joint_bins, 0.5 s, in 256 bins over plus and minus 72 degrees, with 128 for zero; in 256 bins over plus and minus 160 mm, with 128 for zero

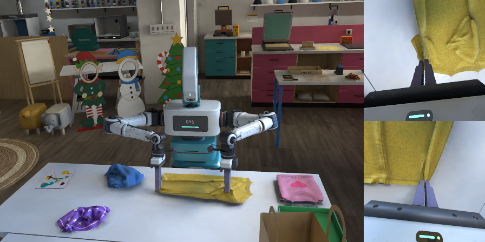R joints 101 36 -99 111 84 -82 -14, 473 -129 792, 24 -1 -97, 97 0 24, 4. L joints 110 39 -106 86 103 -87 -53, 532 228 844, 6 0 -100, -99 12 -6, 5. Torso joints 195. Base. Camera 1930 280 1725, -92 -17 -35, -17 99 -4

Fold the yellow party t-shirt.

130 132 123 148 108 130 147 0 136 145 129 165 119 133 158 12 129 128 128 128
